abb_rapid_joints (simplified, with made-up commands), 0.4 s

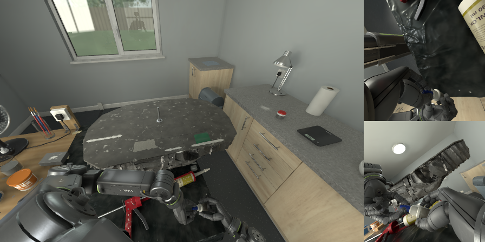R joints 9 16 -46 74 135 -48 -52, 352 84 978, -43 89 -14, 83 45 32, 26, tips 12 24 105, 20 61 105, 5 64 105, -9 33 56, -18 33 50. L joints 13 57 -52 134 -128 62 42, 326 108 1010, 63 -56 -55, 70 8 71, 3, tips 16 -30 104, 20 -47 106, 5 -45 105, -8 -36 47, -18 -35 43. Torso joints 919. Camera 126 45 1602, 68 40 -62, 51 -86 0
T_ROB_R: MoveAbsJ [9.3,16.2,-46.0,74.3,135.2,-48.1,-52.2], v10, fine, tool0;
T_ROB_R: g_MoveTo 26.2;
T_ROB_R: Set_thumb [12.2,24.2,104.8];
T_ROB_R: Set_index [20.4,61.5,105.0];
T_ROB_R: Set_middle [5.4,64.4,105.0];
T_ROB_R: Set_ring [-8.6,33.3,55.9];
T_ROB_R: Set_little [-17.8,32.7,49.9];
T_ROB_L: MoveAbsJ [13.1,56.9,-52.5,134.3,-128.0,61.8,41.9], v10, fine, tool0;
T_ROB_L: g_MoveTo 3.3;
T_ROB_L: Set_thumb [16.4,-30.2,104.1];
T_ROB_L: Set_index [19.8,-47.1,105.9];
T_ROB_L: Set_middle [4.6,-45.2,104.6];
T_ROB_L: Set_ring [-8.3,-35.9,46.6];
T_ROB_L: Set_little [-18.4,-35.4,42.8];
Set_torso [918.8];

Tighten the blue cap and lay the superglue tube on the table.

T_ROB_R: MoveAbsJ [23.8,20.4,-60.5,73.3,129.6,-49.2,-29.3], v150, fine, tool0;
T_ROB_R: g_MoveTo 7.8;
T_ROB_R: Set_thumb [13.3,29.4,103.2];
T_ROB_R: Set_index [19.4,58.3,105.0];
T_ROB_R: Set_middle [5.4,60.4,105.0];
T_ROB_R: Set_ring [-8.6,33.3,52.9];
T_ROB_R: Set_little [-17.8,32.7,47.9];
T_ROB_L: MoveAbsJ [13.1,56.9,-52.5,134.4,-128.0,61.8,41.9], v10, fine, tool0;
T_ROB_L: g_MoveTo 0.0;
T_ROB_L: Set_thumb [17.5,-39.3,101.1];
T_ROB_L: Set_index [18.3,-38.5,102.1];
T_ROB_L: Set_middle [4.7,-42.9,103.9];
T_ROB_L: Set_ring [-8.4,-35.6,46.7];
T_ROB_L: Set_little [-18.1,-35.4,43.0];
